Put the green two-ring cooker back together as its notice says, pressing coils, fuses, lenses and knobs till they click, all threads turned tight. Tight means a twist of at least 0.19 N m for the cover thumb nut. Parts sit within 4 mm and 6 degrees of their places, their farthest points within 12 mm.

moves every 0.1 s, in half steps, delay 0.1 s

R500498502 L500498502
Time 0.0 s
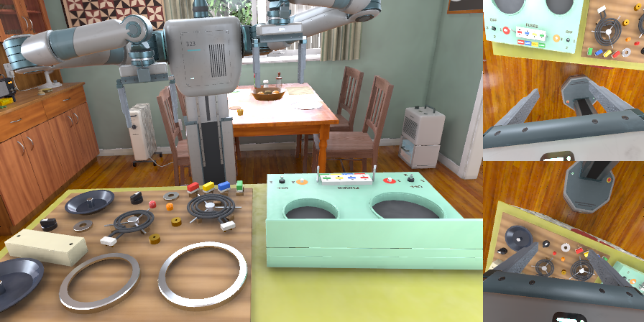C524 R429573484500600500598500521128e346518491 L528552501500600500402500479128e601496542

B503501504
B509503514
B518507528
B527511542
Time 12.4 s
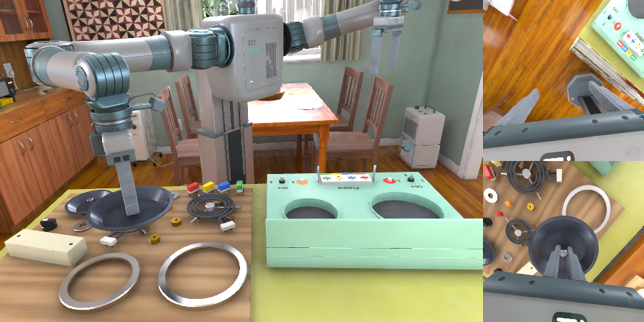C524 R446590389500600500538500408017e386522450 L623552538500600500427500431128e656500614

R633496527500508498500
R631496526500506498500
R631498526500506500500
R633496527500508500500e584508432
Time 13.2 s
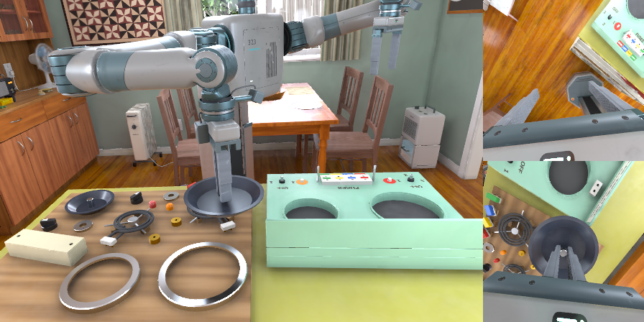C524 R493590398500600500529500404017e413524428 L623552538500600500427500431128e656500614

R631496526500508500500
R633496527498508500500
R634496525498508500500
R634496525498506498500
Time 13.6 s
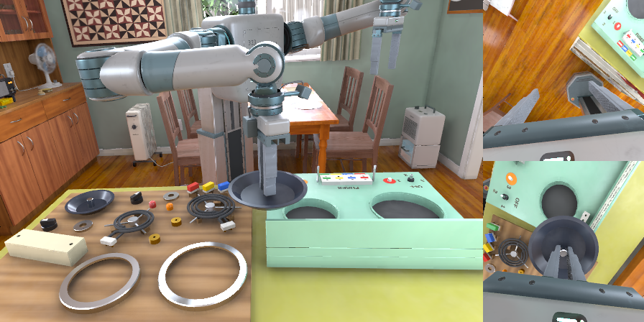C524 R516590402499600500525500403017e433526419 L623552538500600500427500431128e656500614

R631496526500506498500e623498470
R631498526500506498500
R631496526500508500500
R631496526498506500500
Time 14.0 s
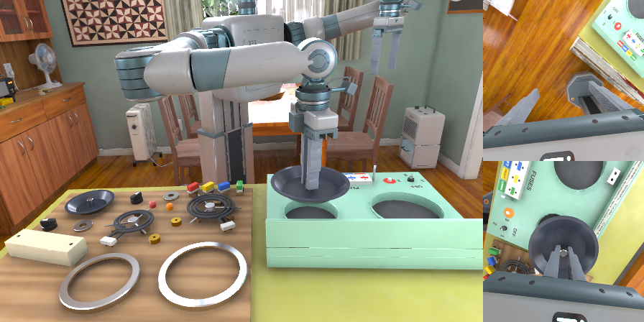C524 R540590406500600501521501402017e455526415 L623552538500600500427500431128e656500614

R632496524498506500500
R632498524498506498500
R629500526498506498500
R629506526498506498500
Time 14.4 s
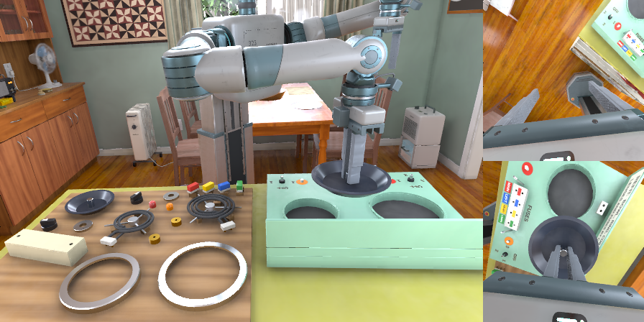C524 R563590410500600501517501401017e478526415 L623552538500600500427500431128e656500614

R629512526
R626526523500504498500
R620540522498504498500
R598558518498504500500
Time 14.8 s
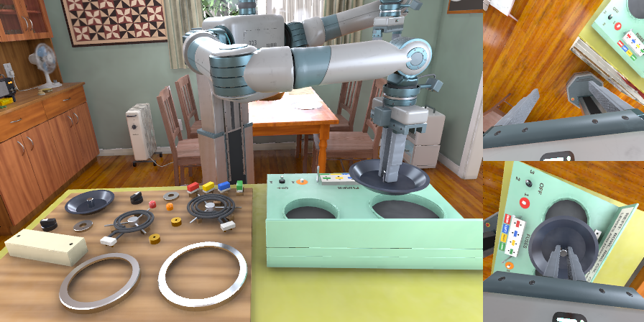C524 R586594415500600501514501401017e500529421 L623552538500600500427500431128e656500614

R573570513
R541564508
R518548503
R504526501
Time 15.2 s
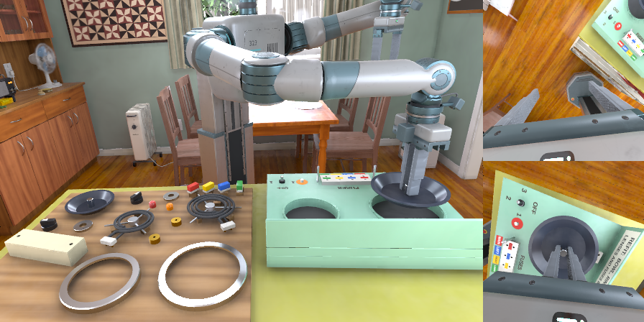C524 R596605417499600500513500401017e511534426 L623552538500600500427500431128e656500614

R498510500
hold
hold
hold
hold
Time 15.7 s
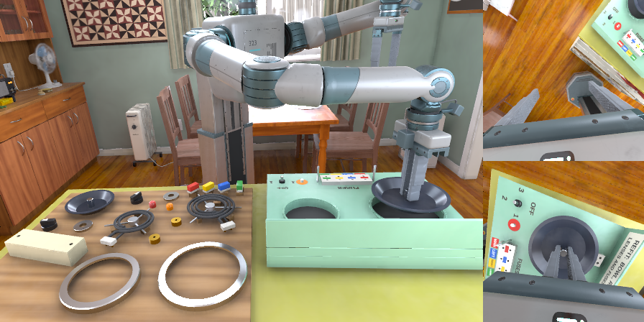C524 R596607417500600500513500401017e511535426 L623552538500600500427500431128e656500615

hold
R494498501
R492498499
hold
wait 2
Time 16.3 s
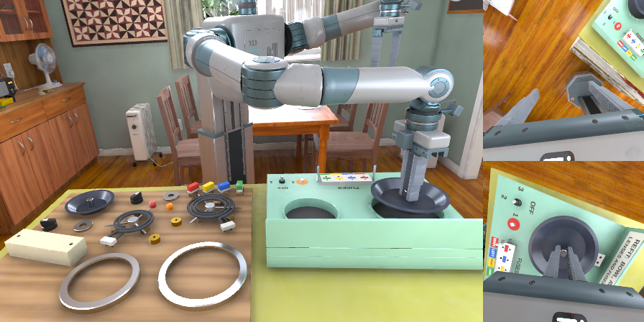C524 R596607416500600500513500401017e511535425 L623552538500600500427500431128e656500614

R498516502
R499534504
R497538504
R498528502500500498500
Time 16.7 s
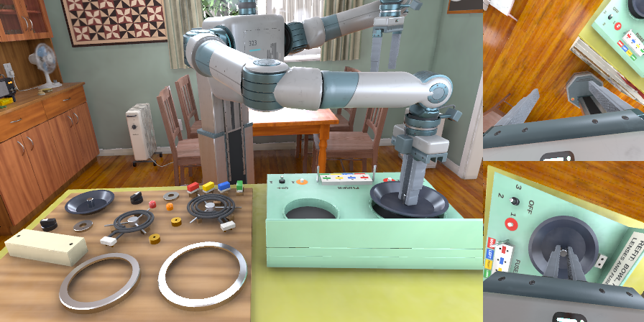C524 R596612417499600500513500401017e511538426 L623552538500600500427500431128e656500614

R498518500
R498516502
R498514502
R498514502
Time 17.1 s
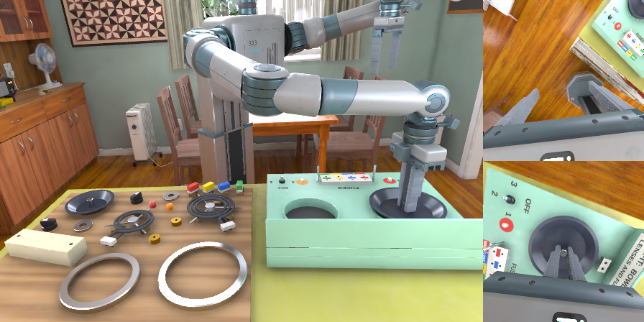C524 R596616417500600500513500401017e511540426 L623552538500600500427500431128e656500614

hold
hold
hold
R498496502500500500521
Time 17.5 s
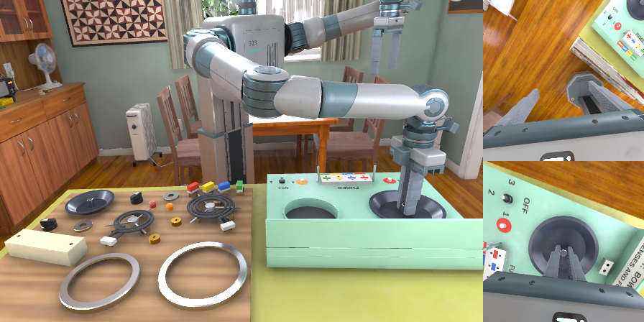C524 R596617417500600500513500401017e511540426 L623552538500600500427500431128e656500614

hold
hold
R498494500
R498484500
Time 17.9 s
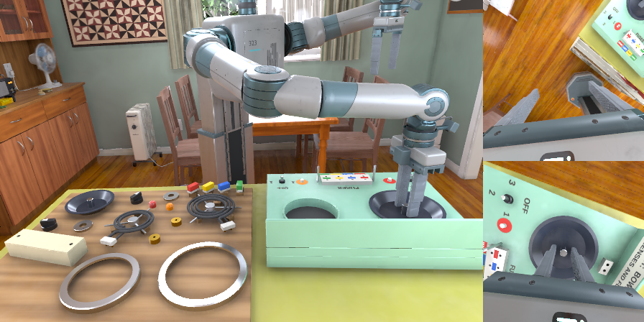C524 R596617417500600500513500401038e511540426 L623552538500600500427500431128e656500614

R498468502
R498438502
R496412501
R496394501
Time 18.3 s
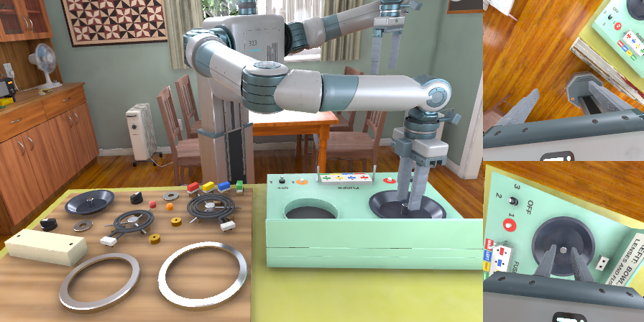C524 R596608417500600500513500401038e511536426 L623552538500600500427500431128e656500614

R496392501
R498412502
R498440502
R496468501
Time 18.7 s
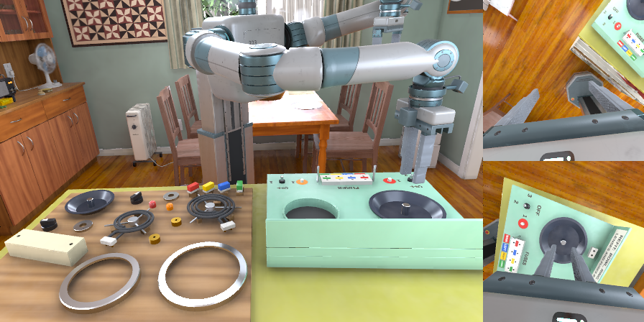C524 R596592417500600500513500401038e510527425 L623552538500600500427500431128e656500614

hold
hold
hold
B500501499
B501508492
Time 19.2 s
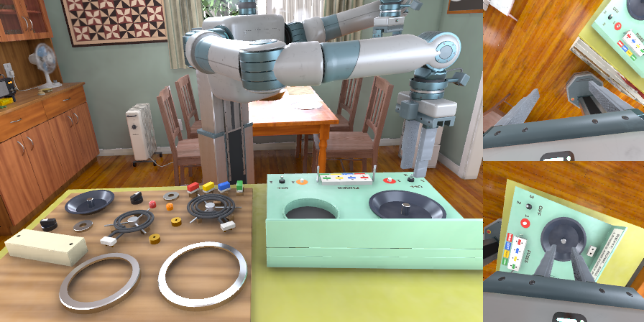C524 R596590417500600500513500401038e510526425 L623552538500600500427500431128e656500614

B504522478
B507536464
B510547453
B511553447
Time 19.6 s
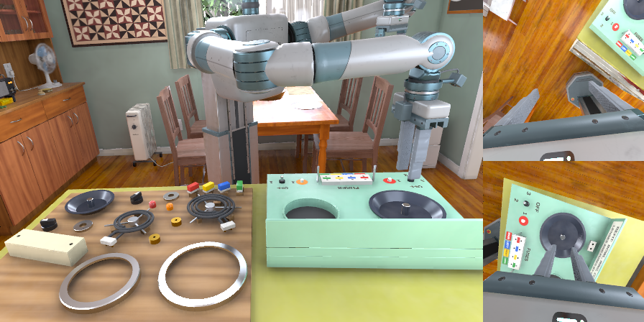C524 R591590415501600501505501400038e508526432 L628551533500600500422500437128e671500606

B512555445
B515551446
R501492508 B512542456
B508531467
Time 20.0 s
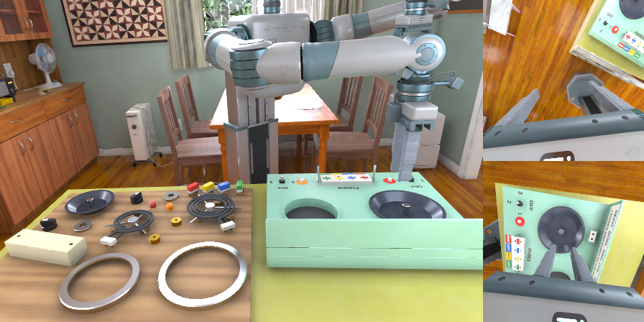C524 R586591412500600501490501401038e504526443 L641551524500600500413500450128e694500592

B502514487
hold
hold
hold
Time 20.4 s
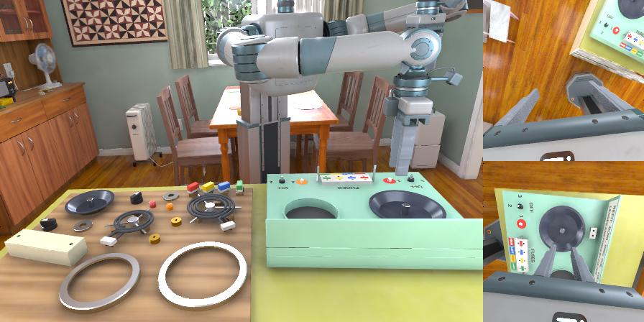C524 R586589416500600499486499401038e505526445 L646551525499600499411499454128e697500587

hold
hold
hold
hold
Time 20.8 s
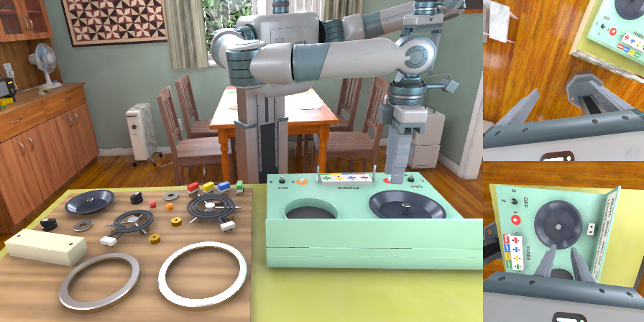C524 R584591413500600501485501401038e504526444 L643552522500600500411500454128e696500587

hold
hold
hold
hold
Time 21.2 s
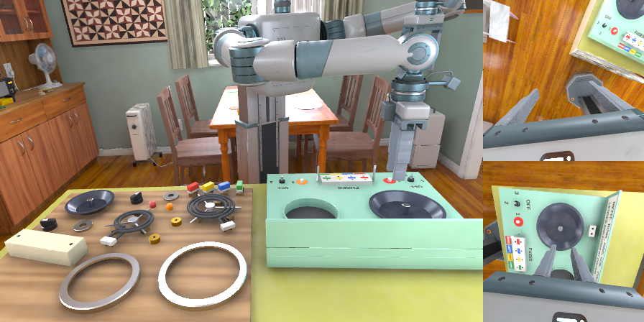C524 R584590413500600500486500401038e505526445 L644552523500600500411500454128e697500587

hold
R487498506
R470500509
R441504513500502500500
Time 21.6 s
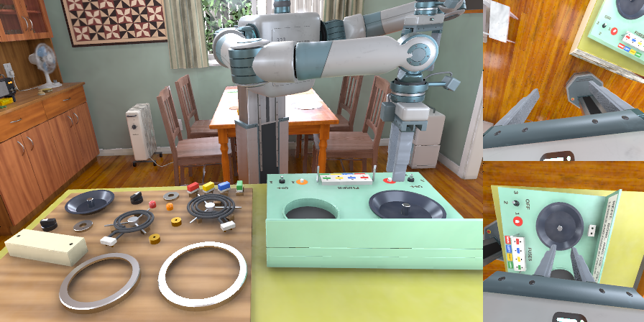C524 R583590414500600500485500401038e502527444 L644552523500600500411500454128e697500587

R413506521500504500500
R389508526
R377510530500504500500
R370512531502506500500
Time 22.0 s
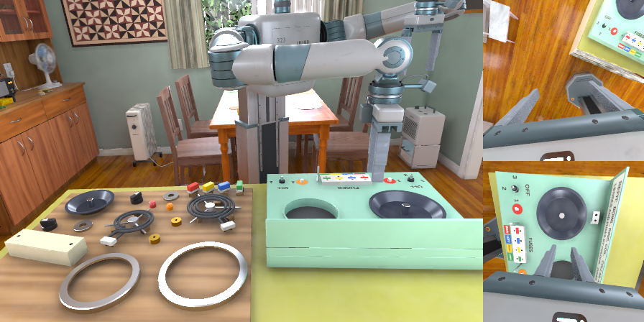C524 R568592417500600500484500401038e484528443 L644552522500600500411500454128e697500587

R368512533502506500500
R368512533502506500500
R370510533502506500500
R370510533502508500500
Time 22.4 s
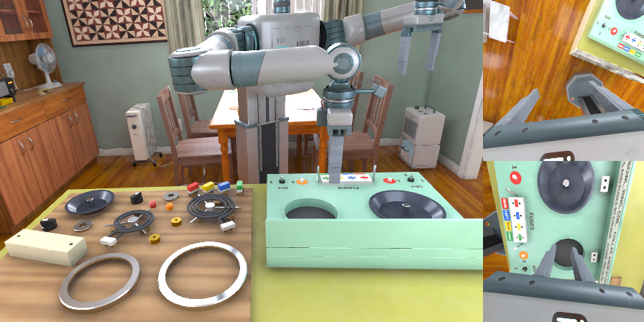C524 R546594422500600500480500402038e460530447 L644552522500600500411500454128e697500587

R370510533502508500500
R370512533502508500500
R370510533502508500500
R370512533502508502500
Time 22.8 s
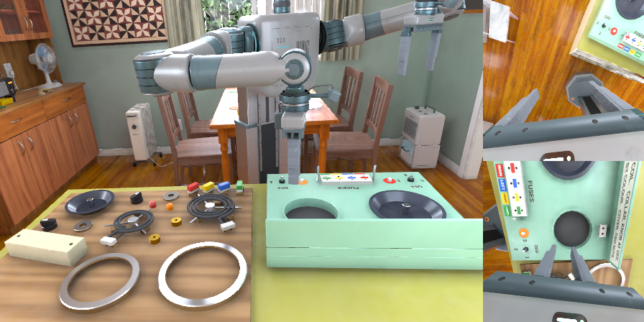C524 R523596427501600500476500403038e439530455 L644552522500600500411500454128e697500587

R370512533500508502500
R370510533500508500500
R370510533500508500500
R370510533502508500500
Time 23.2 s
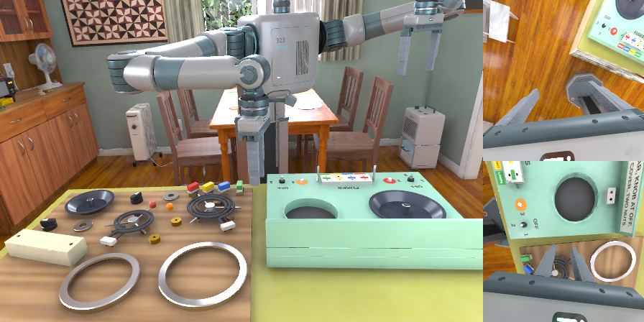C524 R500599432501600500471500404038e419530468 L644552522500600500411500454128e697500587

R372510531502508502500
R372510531500508502500
R372510531500508500500
R370510533500508500500
